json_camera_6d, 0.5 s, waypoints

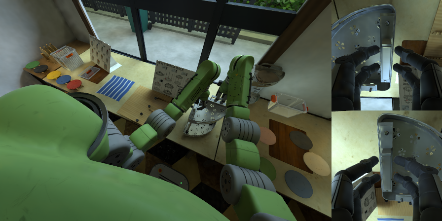R 347 -79 717, 2 50 87, -44 78 -44, 26, tips 19 -21 147, 18 21 147, -18 20 147, -18 -21 147. L 189 -33 691, 1 54 84, -90 -36 25, 25, tips 18 21 146, 18 -21 146, -18 -21 146, -18 20 146. Base. Camera 903, 0 -53 -85
{"right": {"position": [0.347, -0.079, 0.717], "rotation": [0.899, 0.369, -0.236, -0.438, 0.783, -0.442], "gripper": 0.026, "thumb": [0.019, -0.021, 0.147], "index": [0.018, 0.021, 0.147], "middle": [-0.018, 0.020, 0.147], "ring": [-0.018, -0.021, 0.147]}, "left": {"position": [0.189, -0.033, 0.691], "rotation": [-0.439, 0.757, -0.484, -0.898, -0.362, 0.248], "gripper": 0.025, "thumb": [0.018, 0.021, 0.146], "index": [0.018, -0.021, 0.146], "middle": [-0.018, -0.021, 0.146], "ring": [-0.018, 0.020, 0.146]}, "base": [0.000, 0.000, 0.000]}

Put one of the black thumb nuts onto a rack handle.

{"right": {"position": [0.347, -0.079, 0.717], "rotation": [0.899, 0.369, -0.237, -0.438, 0.783, -0.442], "gripper": 0.026, "thumb": [0.019, -0.022, 0.147], "index": [0.018, 0.021, 0.147], "middle": [-0.018, 0.021, 0.147], "ring": [-0.018, -0.021, 0.147]}, "left": {"position": [0.189, -0.049, 0.666], "rotation": [-0.439, 0.785, -0.437, -0.897, -0.355, 0.262], "gripper": 0.025, "thumb": [0.018, 0.020, 0.146], "index": [0.018, -0.021, 0.146], "middle": [-0.018, -0.021, 0.146], "ring": [-0.018, 0.020, 0.146]}, "base": [0.000, 0.000, 0.000]}
